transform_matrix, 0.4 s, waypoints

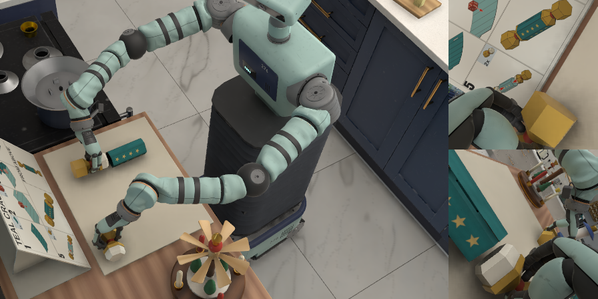R 666 -64 43, 22 8 -97, 6 99 10, 20, tips 13 22 104, 18 54 105, 4 55 105. L 749 176 38, 12 15 -98, -97 22 -8, 24, tips 13 -19 105, 18 -55 106, 3 -56 106. Base. Camera 1045 838 1433, -43 -42 -80, -79 60 11
right matrix: -0.974 0.059 0.219 0.666 0.079 0.994 0.082 -0.064 -0.213 0.097 -0.972 0.043; gripper: 0.020; thumb: 0.013 0.022 0.104; index: 0.018 0.054 0.105; middle: 0.004 0.055 0.105
left matrix: -0.204 -0.972 0.116 0.749 -0.963 0.220 0.153 0.176 -0.174 -0.081 -0.981 0.038; gripper: 0.024; thumb: 0.013 -0.019 0.105; index: 0.018 -0.055 0.106; middle: 0.003 -0.056 0.106
base: 0.000 0.000 0.000

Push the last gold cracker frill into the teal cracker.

right gripper: 0.006; thumb: 0.014 0.034 0.101; index: 0.018 0.047 0.103; middle: 0.004 0.049 0.103
left matrix: -0.250 -0.960 0.123 0.730 -0.952 0.267 0.147 0.162 -0.174 -0.080 -0.982 0.056; gripper: 0.005; thumb: 0.014 -0.034 0.101; index: 0.017 -0.048 0.103; middle: 0.004 -0.053 0.104
